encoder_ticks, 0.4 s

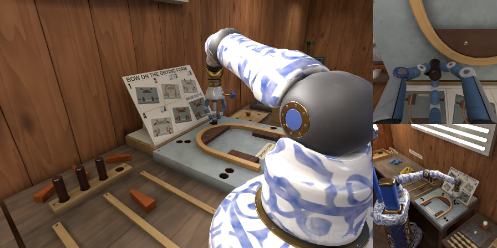R joints 83 71 -31 41 30 73 -114, 18 -642 83, -1 0 -100, 98 18 -1, 23, tips 0 -19 146, 17 10 146, -17 10 146. Torso joints 575. Base. Camera 283 223 414, -13 -92 -37, -98 17 -6
2996,2853,1692,2518,2393,2883,746,23,0,-19,146,17,10,146,-17,10,146,575,0,0,2048

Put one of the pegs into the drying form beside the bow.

2995,2853,1692,2519,2393,2883,746,41,0,-28,146,24,14,146,-24,15,146,576,0,0,2048
